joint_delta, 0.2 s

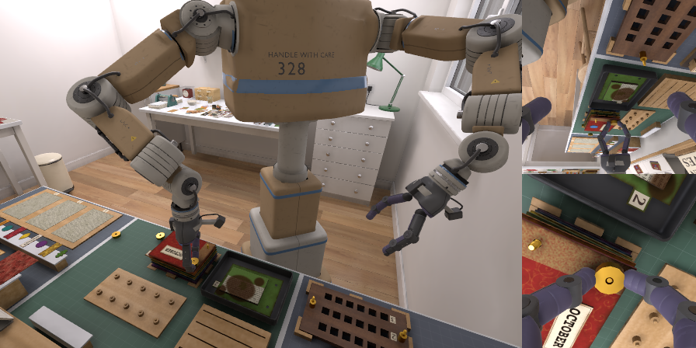R joints 31 57 -63 102 -68 -34 138, 256 -370 63, 0 0 -100, 96 -28 0, 19, tips 0 -18 146, 0 18 146. L joints 88 9 -127 67 -27 37 -38, 413 35 196, -21 -53 -82, 93 -37 0, 95, tips 0 56 146, 0 -55 147. Torso joints 670. Base. Camera 735 -343 560, -84 26 -48, 29 96 1

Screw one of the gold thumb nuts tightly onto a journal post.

R482493531497484494695485t500511496i500484494 L500500500499500500500501t500500500i500500500 B500500500
